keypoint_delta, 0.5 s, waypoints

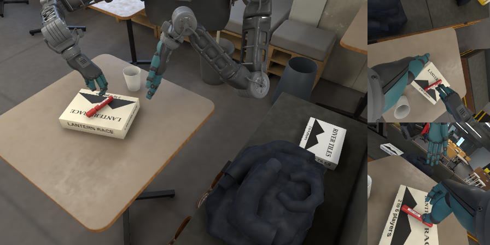R -314 666 803, 0 100 0, 83 0 -56, 35, tips 15 22 124, 23 72 125, 6 72 125, -10 40 66. L -159 558 776, -94 32 10, -24 -86 45, 29, tips 55 -104 74, 27 -144 97, 4 -153 102, -18 -145 97. Base. Camera 1507, 0 72 69, 100 0 0

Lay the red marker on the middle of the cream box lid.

R509447508497500503504500498t500499500i500500500m500500500r500500500 L500500500501504498499496502t500500500i500501501m500500500r500500500 B500500500
